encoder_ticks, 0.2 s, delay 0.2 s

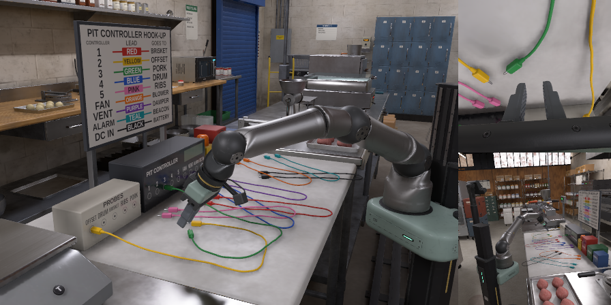R joints -17 61 -20 40 -8 63 60, 815 48 60, 35 -37 -86, 74 68 1, 22. Torso joints 430. Camera 1083 930 478, -38 -89 -26, -92 39 1
1851,2741,1815,2503,1958,2769,2730,22,430

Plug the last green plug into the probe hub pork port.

1840,2774,1774,2458,1968,2836,2893,22,430
